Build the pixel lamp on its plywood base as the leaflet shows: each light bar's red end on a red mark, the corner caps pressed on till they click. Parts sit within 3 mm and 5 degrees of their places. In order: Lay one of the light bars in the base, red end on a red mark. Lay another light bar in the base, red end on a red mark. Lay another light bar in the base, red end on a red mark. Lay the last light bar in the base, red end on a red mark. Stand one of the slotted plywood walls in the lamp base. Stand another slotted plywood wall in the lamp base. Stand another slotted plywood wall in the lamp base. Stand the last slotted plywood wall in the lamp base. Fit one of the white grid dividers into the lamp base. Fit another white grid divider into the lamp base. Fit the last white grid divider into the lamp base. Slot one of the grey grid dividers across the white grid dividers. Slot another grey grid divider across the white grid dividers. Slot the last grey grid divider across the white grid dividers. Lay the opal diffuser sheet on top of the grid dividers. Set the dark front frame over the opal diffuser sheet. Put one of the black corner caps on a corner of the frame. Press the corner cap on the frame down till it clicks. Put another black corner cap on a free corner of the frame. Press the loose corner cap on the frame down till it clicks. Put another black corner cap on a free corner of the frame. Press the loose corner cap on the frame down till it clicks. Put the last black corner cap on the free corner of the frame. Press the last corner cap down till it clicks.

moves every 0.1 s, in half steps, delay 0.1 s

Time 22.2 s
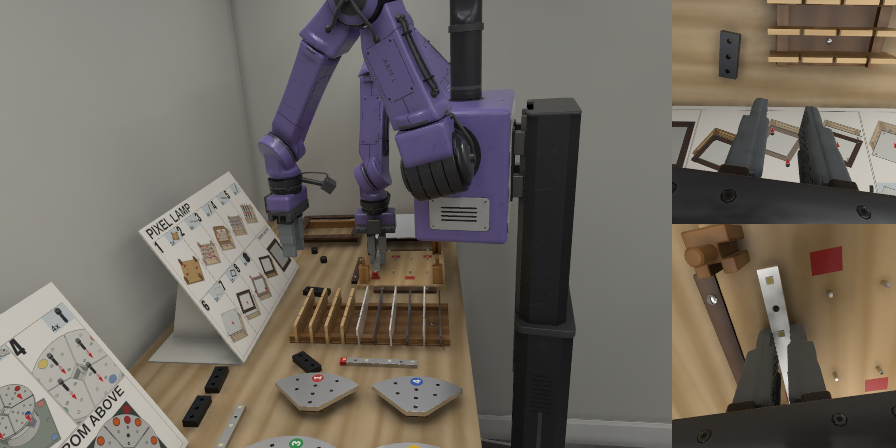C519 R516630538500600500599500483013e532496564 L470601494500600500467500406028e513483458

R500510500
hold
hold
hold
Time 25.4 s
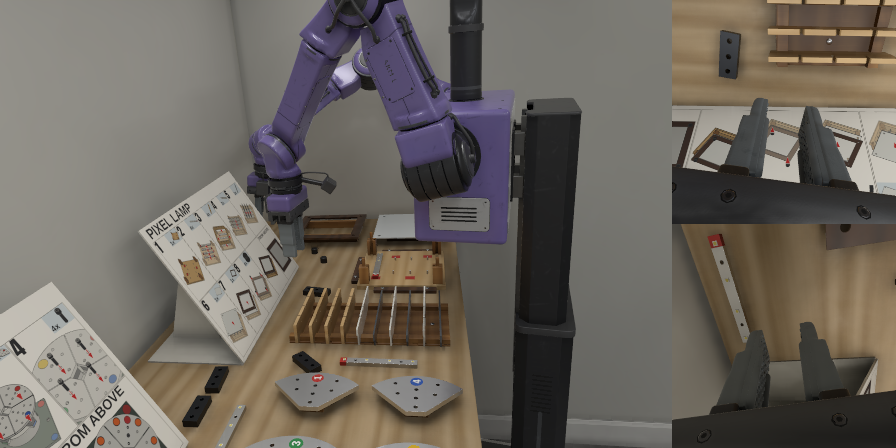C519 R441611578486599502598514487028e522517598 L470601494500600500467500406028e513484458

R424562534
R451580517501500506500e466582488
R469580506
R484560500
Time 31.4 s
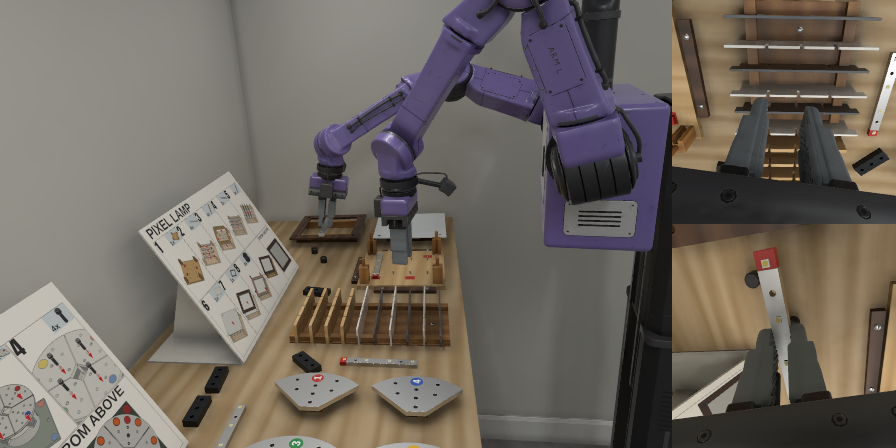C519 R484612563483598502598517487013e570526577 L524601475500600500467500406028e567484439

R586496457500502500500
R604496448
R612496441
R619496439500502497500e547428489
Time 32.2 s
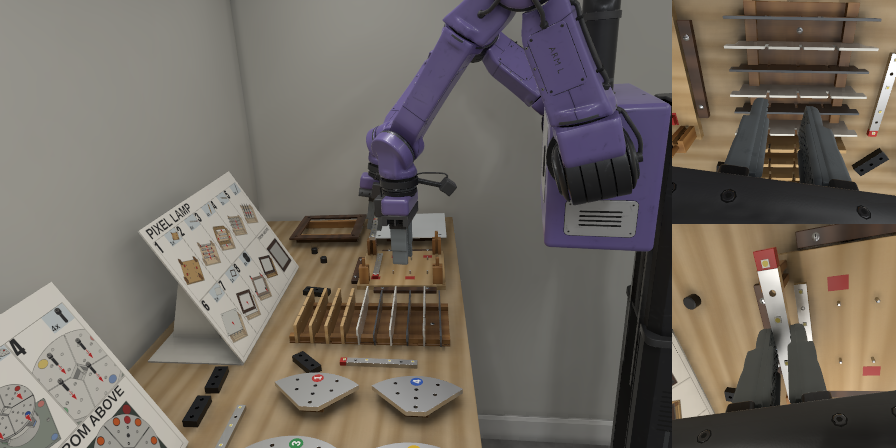C519 R517610546482598503597518485013e584504575 L524601475500600500467500406028e567484439

R619498439500502500500e546444455
R617502438
R609510441
R585534453500502497500
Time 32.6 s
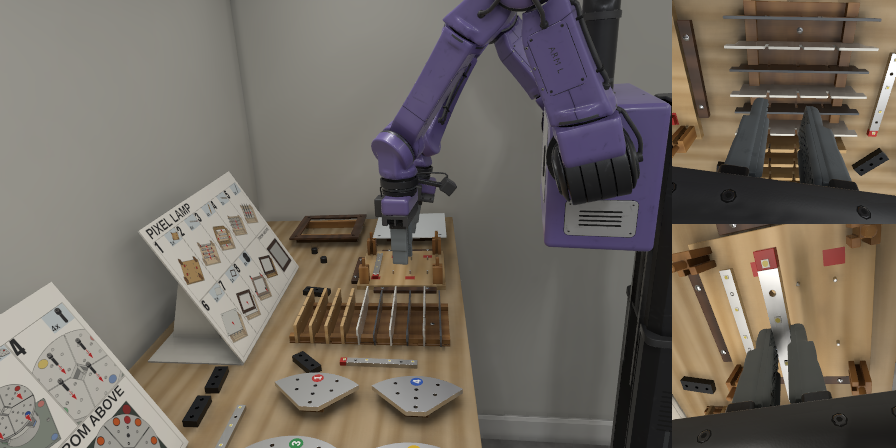C519 R537610536482598503597518484013e592494567 L524601475500600500467500406028e567484439

R554558469
R523576485
R501576496
R493566499
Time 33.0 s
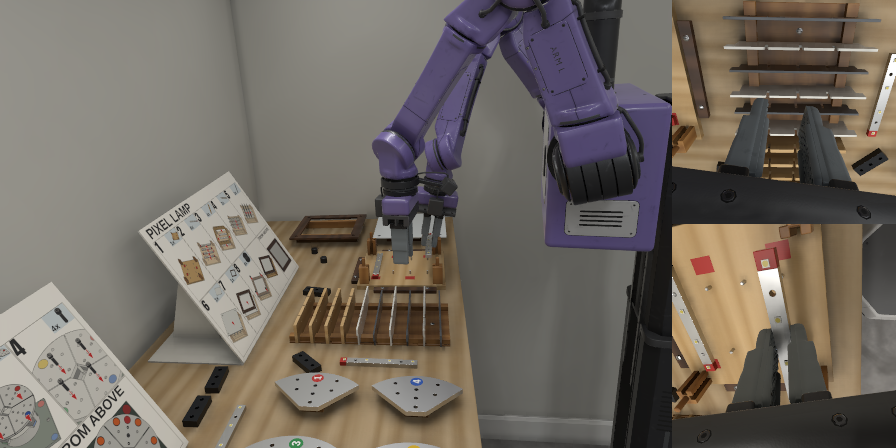C519 R546618531483599503597517483013e591493556 L524601475500600500467500406028e567484439

R492550501
R496530499
hold
hold
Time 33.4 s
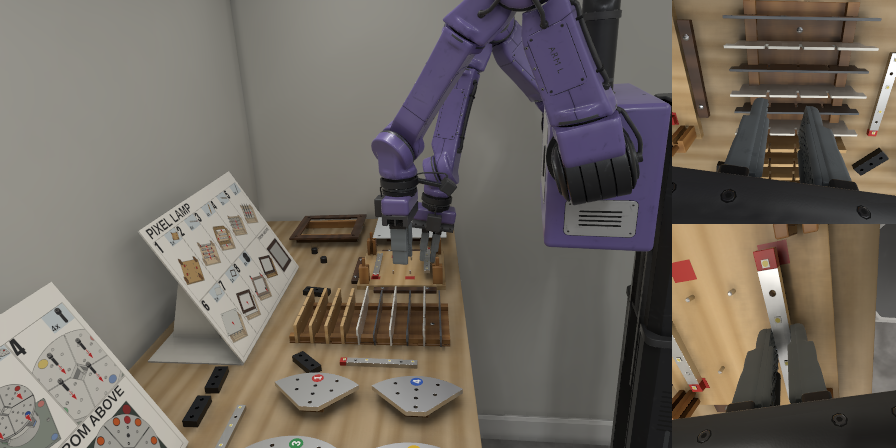C519 R545627531483599503597517483013e584497549 L524601475500600500467500406028e567484439

hold
R502500501500500503500
R503502503502500504500
hold
hold
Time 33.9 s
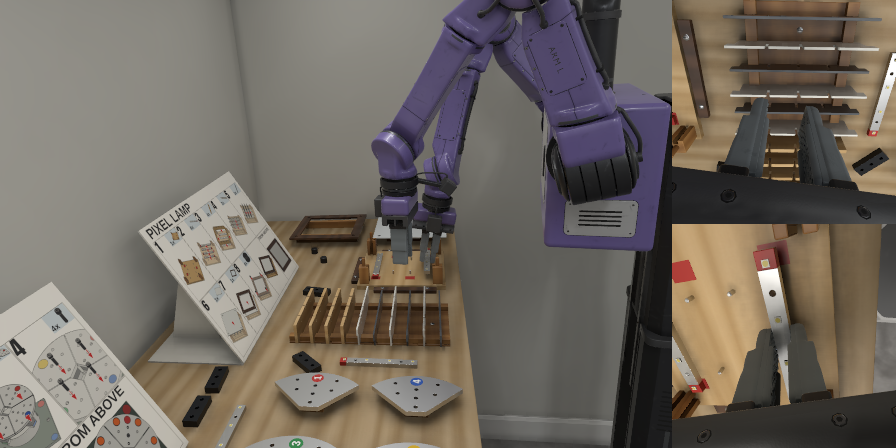C519 R545628531482598503597518483013e585497547 L524601475500600500467500406028e567484439

hold
hold
R499502502
R498504499
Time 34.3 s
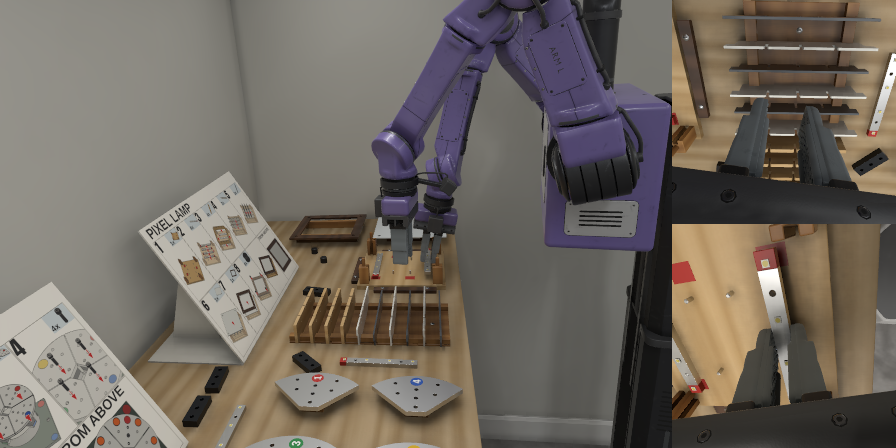C519 R545628531482598504597519483013e585497545 L524601475500600500467500406028e567484439

R498506499
R498508499
R500508500
R500510500
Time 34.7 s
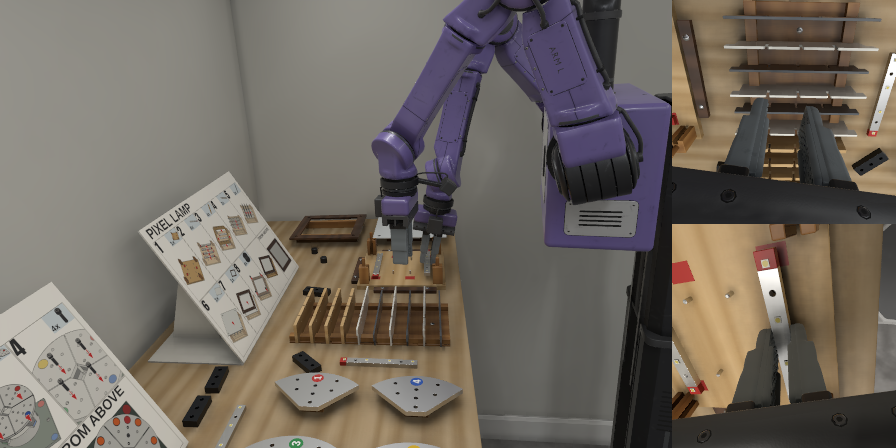C519 R545629531482598504597519484013e584498545 L524601475500600500467500406028e567484439

R500512500
R500510500e494506498
hold
hold
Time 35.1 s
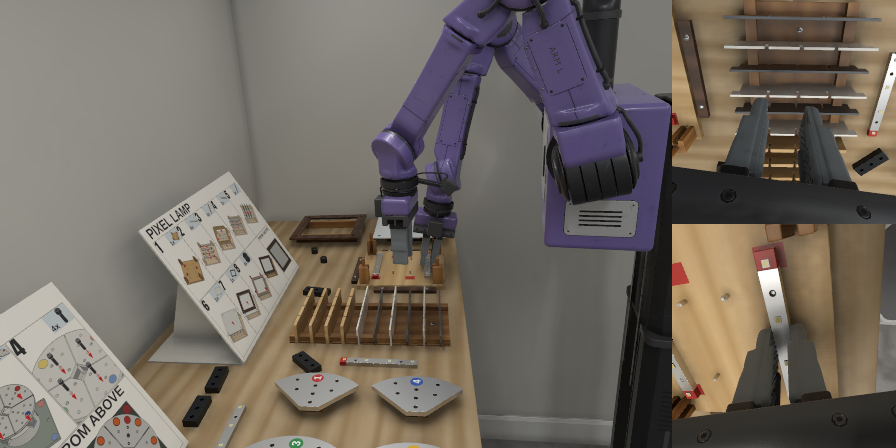C519 R545630531482598504597519484013e583499543 L524601475500600500467500406028e567484439

hold
hold
R500500500500500500510
hold
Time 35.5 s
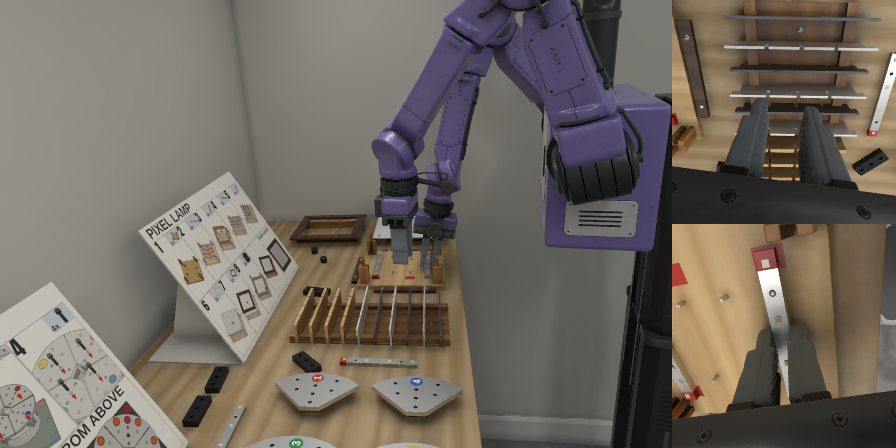C519 R545631531482598504597519483013e583499544 L524601475500600500467500406028e567484439

hold
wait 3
R503480500 L493506484500498500500
R508458499 L480512464500496500500
R513424500 L465522436500492500500
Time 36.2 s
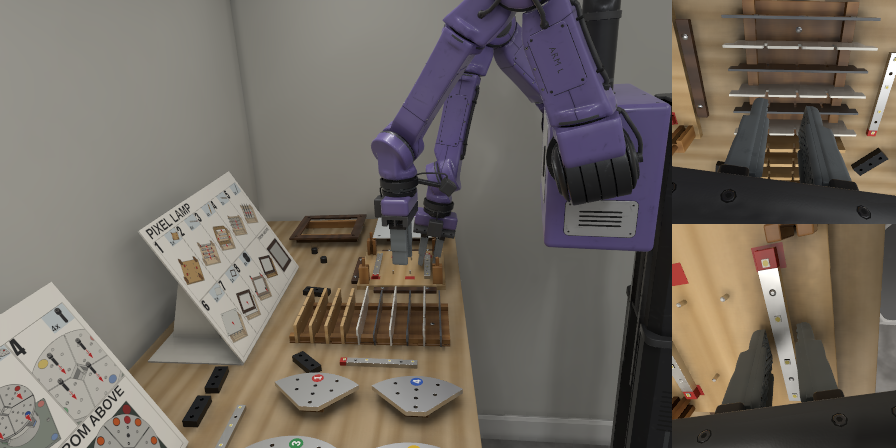C519 R545629531482598504597519484023e583499544 L524602474500600500467500406028e567484439

R518404507500506500500 L453528415500488500500
R510402536496524499500 L442534397500486500500
R502416571494546498500 L438536389500486500500
R487444605491566495500 L437536387499486502500
